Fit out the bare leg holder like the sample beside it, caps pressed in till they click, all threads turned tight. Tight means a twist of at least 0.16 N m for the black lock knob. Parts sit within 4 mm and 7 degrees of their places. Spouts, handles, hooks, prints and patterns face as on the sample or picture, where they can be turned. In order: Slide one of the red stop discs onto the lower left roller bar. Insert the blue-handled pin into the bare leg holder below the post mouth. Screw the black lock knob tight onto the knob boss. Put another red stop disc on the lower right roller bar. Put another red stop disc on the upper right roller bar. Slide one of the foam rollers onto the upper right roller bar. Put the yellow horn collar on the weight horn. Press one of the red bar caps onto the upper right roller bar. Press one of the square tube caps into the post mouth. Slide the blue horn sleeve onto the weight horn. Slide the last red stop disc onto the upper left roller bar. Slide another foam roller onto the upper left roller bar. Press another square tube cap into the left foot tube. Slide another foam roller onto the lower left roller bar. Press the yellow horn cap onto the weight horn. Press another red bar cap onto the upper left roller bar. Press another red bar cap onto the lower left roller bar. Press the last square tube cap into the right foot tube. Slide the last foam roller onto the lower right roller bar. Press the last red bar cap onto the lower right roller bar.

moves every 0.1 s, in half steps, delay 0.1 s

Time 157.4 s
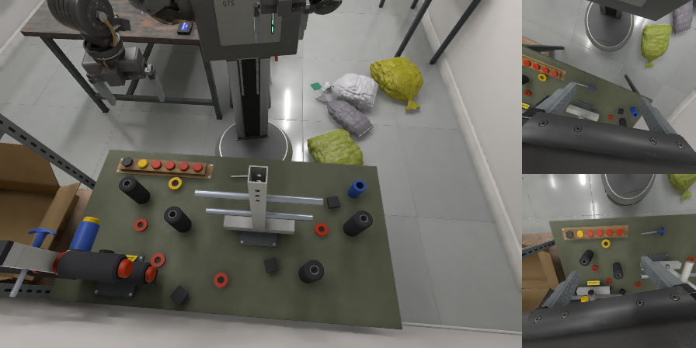C563 R424613364500600500599500511110e384542413 L514607415500600500599500512110e578531431

hold
R500494500 L500494500
R500482500e500484500 L500482500e500484500
R502466501e500466500 L500466500e500466500
R502452501e502452501 L499452502e499452502
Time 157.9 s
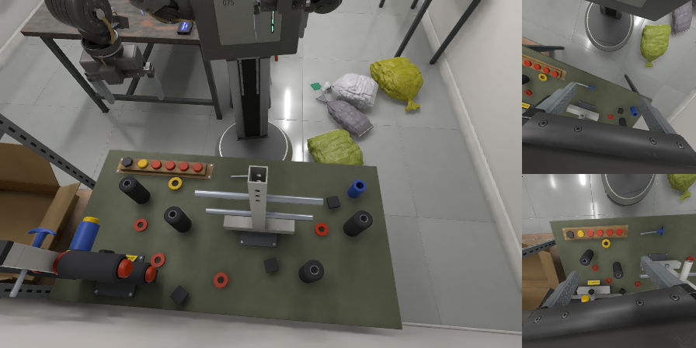C563 R423611364500600500599500511110e384541413 L514604415500600500599500512110e578530432

R499446502e503450503 L501446503e500452504
R499446502e503452503 L500448500e500452504
R500452500e502454501 L500452500e499456502
R500458500e500456500 L500458500e500456500
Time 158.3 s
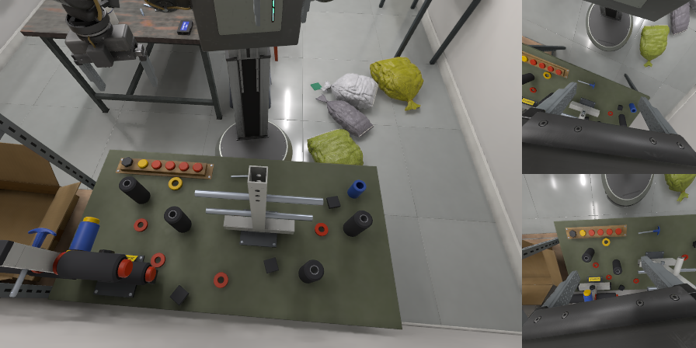C563 R424600364500600500599500511110e385531413 L514594415500600500599500512110e578521433

R500458500e498456499 L500458500e501456498
R500458500e498458499 L500458500e501456498
R500464500e497460497 L500464500e500460494
R500478500e495472496 L502478501e501470492
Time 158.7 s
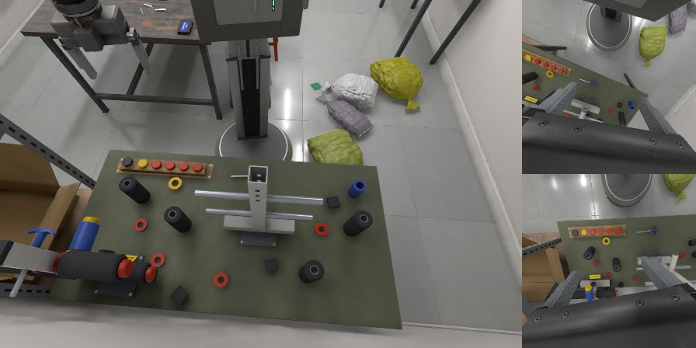C563 R424591364500600500599500511110e385522413 L514585415500600500599500512110e578512432

hold
hold
hold
hold
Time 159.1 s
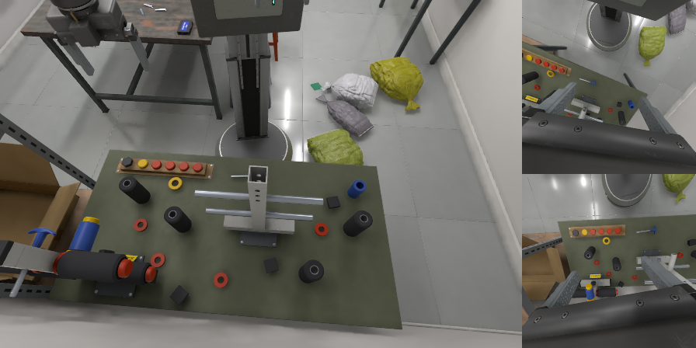C563 R423590364500600500599500511110e384519413 L514584415500600500599500512110e578508431

hold
B500500501
B500500508
B500500522
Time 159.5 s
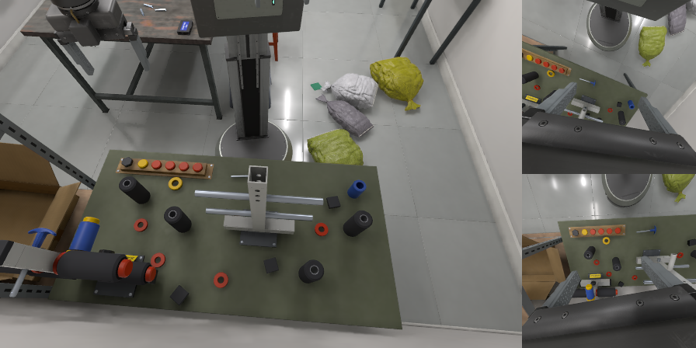C563 R424590364500600500599500512110e384518413 L514583415500600500599500512110e578508432

R503500499 B500500538
B500500551
R509498499 B500500561
L506500502 B500500569
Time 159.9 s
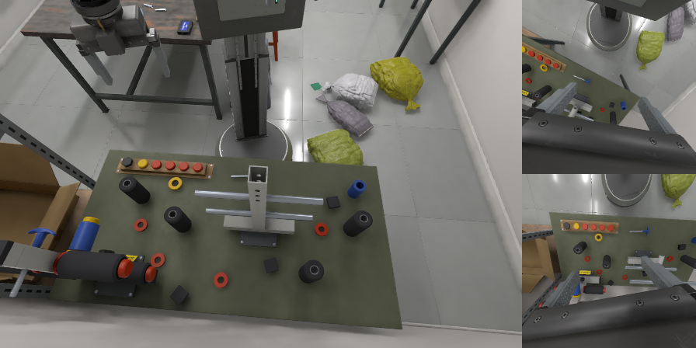C563 R439590357500600500597500523110e392519403 L522583419500600500597500523110e583508440

B500500573
B500500576
R499500502 B500500574
B500500569
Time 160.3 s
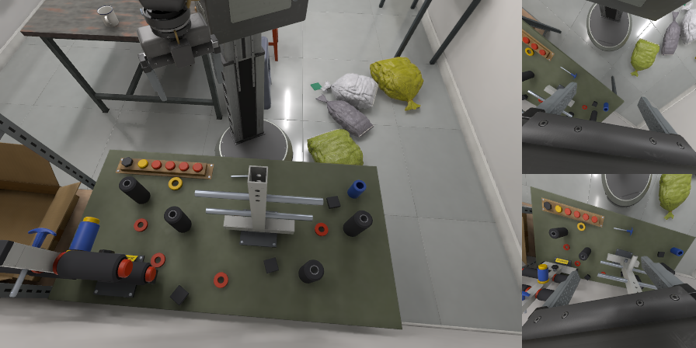C563 R469590350500600500590500543110e413518385 L537583428500600500590500544110e592508462

B500500562
B500500553
B500500539
B500500525
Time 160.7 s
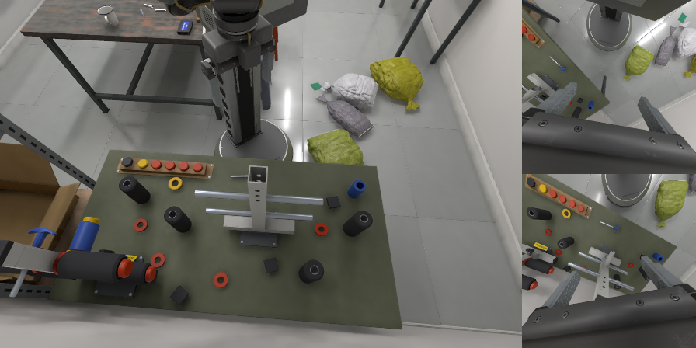C563 R494590349500600500581500558110e433518373 L548583438500600500581500558110e595508481

R494500500
R492500499 L495500496 B508500496
B523500483
L500500494 B539499472
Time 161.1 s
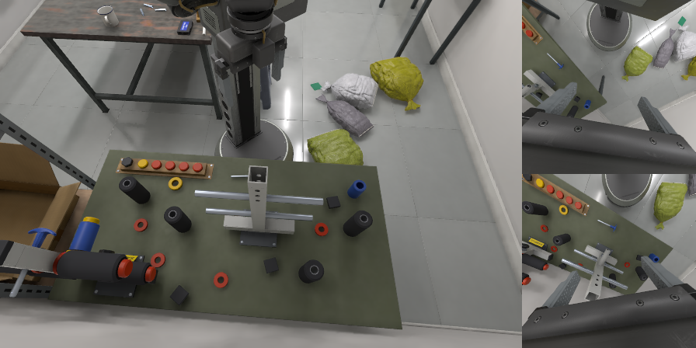C563 R497589348500600500580500560110e438518370 L549583438500600499580500560110e596508485

R509506484 B550498464
B556498460
B556498461
B552498464
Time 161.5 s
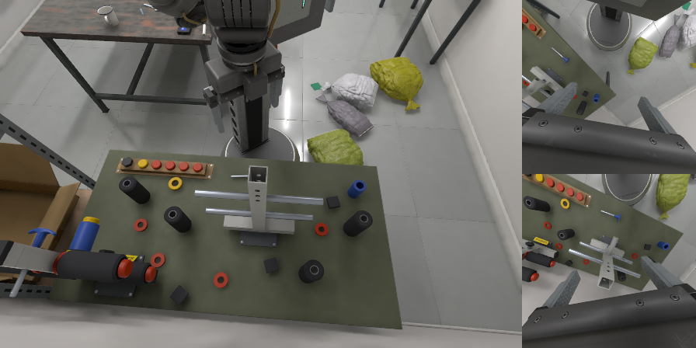C563 R495590329500600500586500551110e438518360 L556584413500600500586500551110e606508459

R492496510 B541499471
B527499482
R498496510 B511500491
B502500490
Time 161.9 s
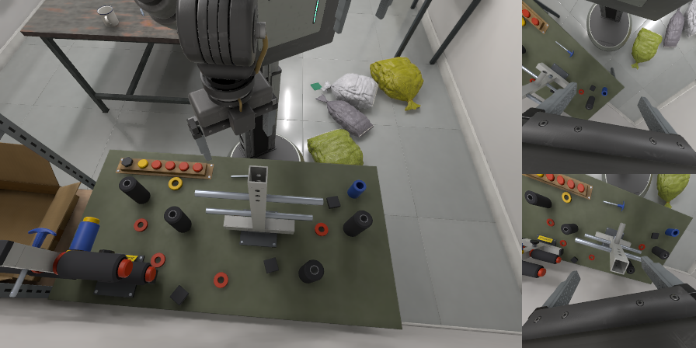C563 R491590316500600501589500545110e437518350 L558584395500600501589500545110e613508434

B498500479
B499500462
L494500498 B500500448
R492504493 L493502491 B500500438
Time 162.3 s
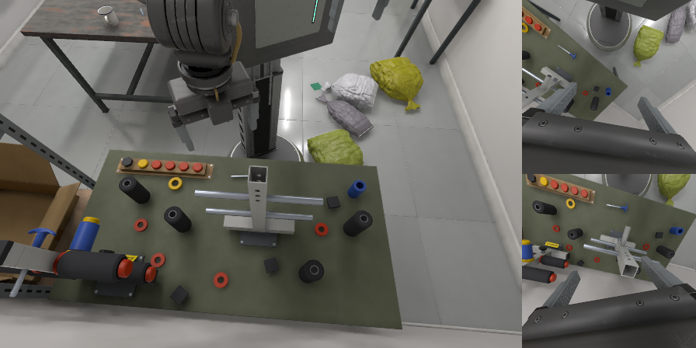C563 R481589320500600500593500538110e431518354 L554583394500600500593501538110e611508428

B500500430
B500500426
B500500424
B500500426
